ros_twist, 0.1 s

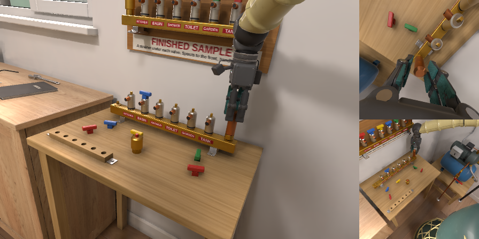R 836 -94 908, 3 1 -100, 79 61 3, 38. Camera 283 -379 1131, 68 61 -40, 70 -71 9

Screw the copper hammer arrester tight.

twist: {linear: {x: -0.004, y: -0.004, z: 0.003}, angular: {x: -0.06, y: 0.03, z: 2.12}}
gripper: {position: 0.038}
